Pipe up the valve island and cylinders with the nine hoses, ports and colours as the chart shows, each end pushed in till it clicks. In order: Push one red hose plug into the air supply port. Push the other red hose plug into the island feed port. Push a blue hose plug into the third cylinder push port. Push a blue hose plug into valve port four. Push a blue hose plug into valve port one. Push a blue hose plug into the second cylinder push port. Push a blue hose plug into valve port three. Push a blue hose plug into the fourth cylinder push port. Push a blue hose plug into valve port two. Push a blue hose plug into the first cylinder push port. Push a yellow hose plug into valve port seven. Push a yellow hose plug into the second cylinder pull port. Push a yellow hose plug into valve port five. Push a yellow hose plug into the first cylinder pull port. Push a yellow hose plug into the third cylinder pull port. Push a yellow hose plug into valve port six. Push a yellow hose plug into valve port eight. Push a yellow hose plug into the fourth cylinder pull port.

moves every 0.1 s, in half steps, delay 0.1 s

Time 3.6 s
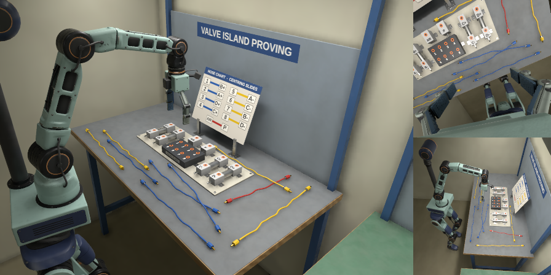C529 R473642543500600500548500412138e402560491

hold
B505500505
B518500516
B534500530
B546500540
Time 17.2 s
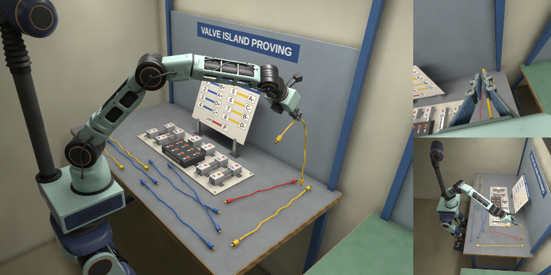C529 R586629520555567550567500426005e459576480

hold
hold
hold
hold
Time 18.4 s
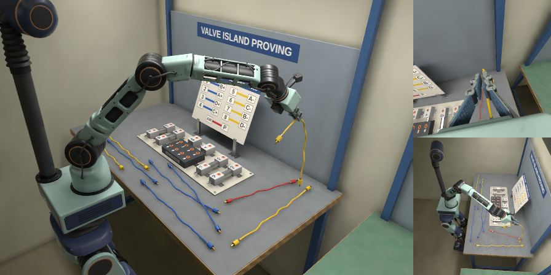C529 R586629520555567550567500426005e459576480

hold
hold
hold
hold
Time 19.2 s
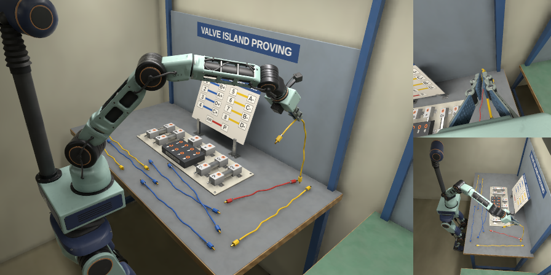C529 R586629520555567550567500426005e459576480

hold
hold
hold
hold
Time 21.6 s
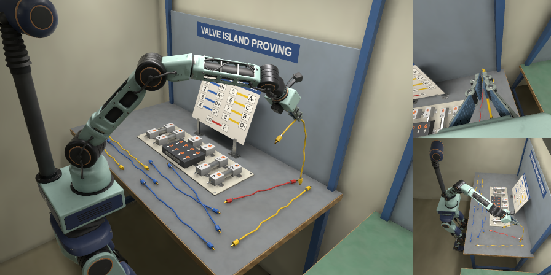C529 R586629520555567550567500426005e459576480

hold
hold
hold
hold
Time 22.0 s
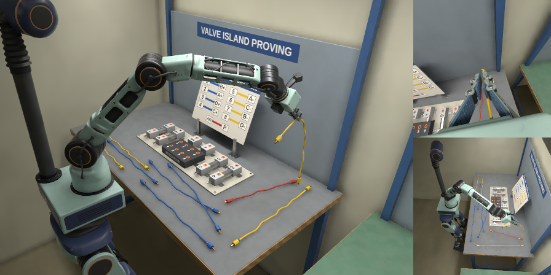C529 R586629520555567550567500426005e459576480

hold
hold
hold
hold
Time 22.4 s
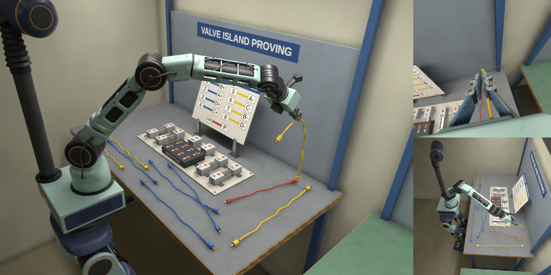C529 R586629520555567550567500426005e459576480

hold
hold
hold
hold
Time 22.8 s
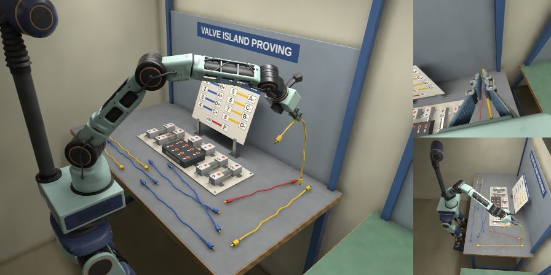C529 R586629520555567550567500426005e459576480

hold
hold
hold
hold
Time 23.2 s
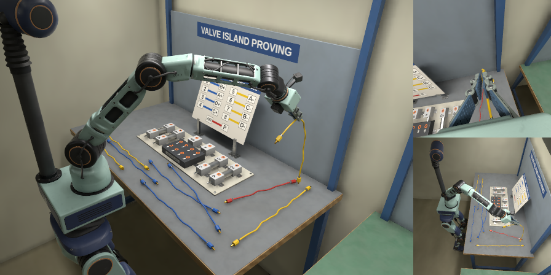C529 R586629520555567550567500426005e459576480

hold
hold
hold
hold
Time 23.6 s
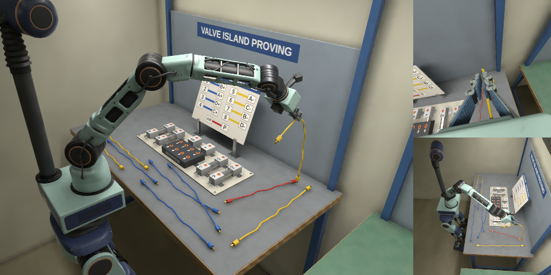C529 R586629520555567550567500426005e459576480

hold
hold
hold
hold
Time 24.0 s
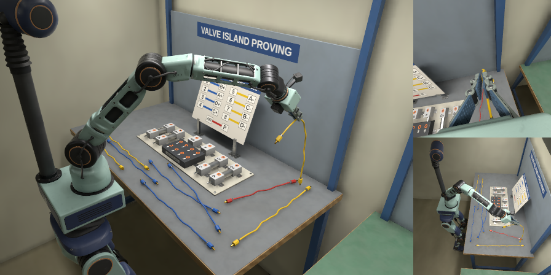C529 R586629520555567550567500426005e459576480

hold
hold
hold
hold
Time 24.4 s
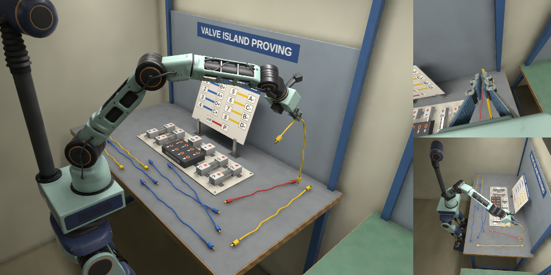C529 R586629520555567550567500426005e459576480

hold
hold
hold
hold
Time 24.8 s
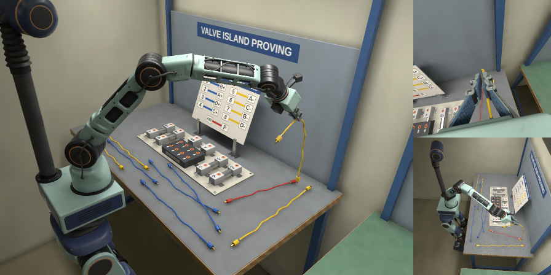C529 R586629520555567550567500426005e459576480

hold
hold
hold
hold
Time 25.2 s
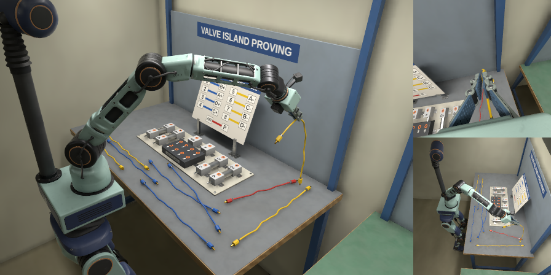C529 R586629520555567550567500426005e459576480

hold
hold
hold
hold
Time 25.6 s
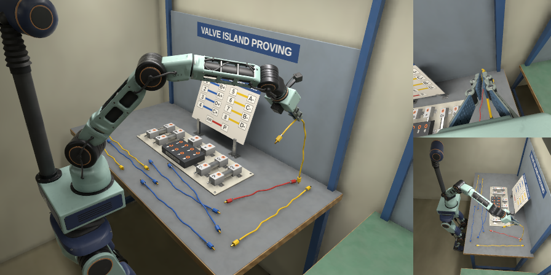C529 R586629520555567550567500426005e459576480

hold
hold
hold
hold
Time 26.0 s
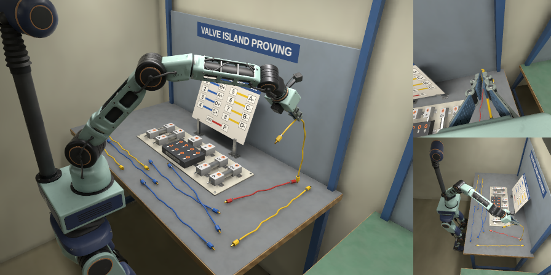C529 R586629520555567550567500426005e459576480

hold
hold
hold
hold
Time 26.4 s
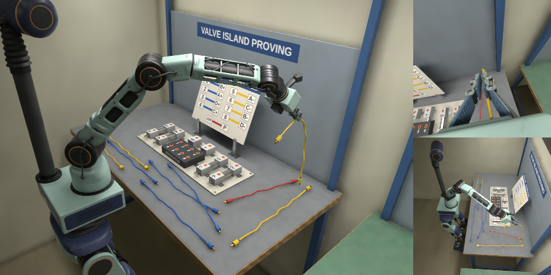C529 R586629520555567550567500426005e459576480

hold
hold
hold
R499504499
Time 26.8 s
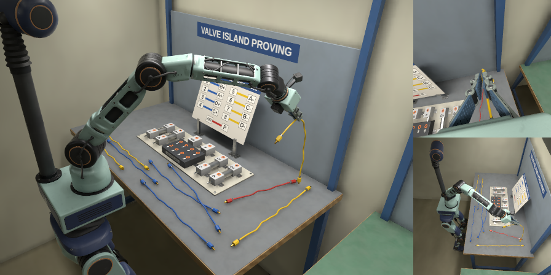C529 R586629520555567550567500426005e459576480

R497522492
R493544479499500501500
R481562459496498504500
R468570444494496506500
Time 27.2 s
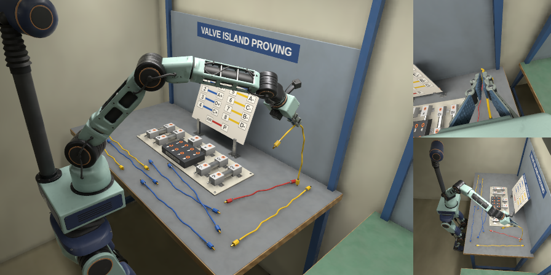C529 R584636517554568549567500426005e459576479

R454562433493496507500
R442550427493496507500
R438546426493496510500
R441550429493496510500
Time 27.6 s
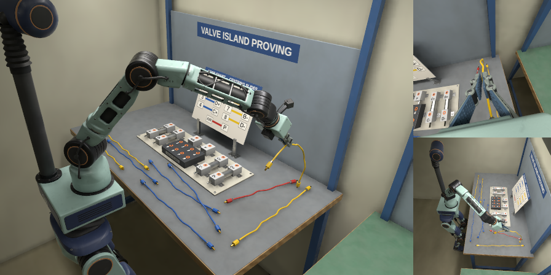C529 R574649502550572547569499428005e455573472

R445558430492496509500
R450562434493496507500
R452572437492496509500
R457576441492496509500
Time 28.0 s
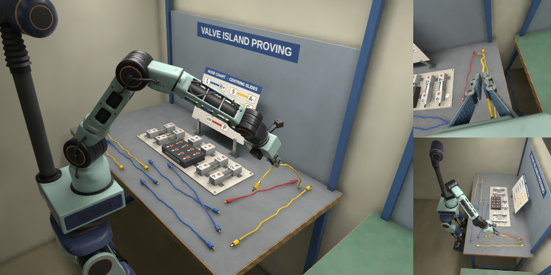C529 R561662487544577545571500430005e451571466

R461580445492496509500
R463584450492498509500
R465588452492500509500
R467590457490500507500
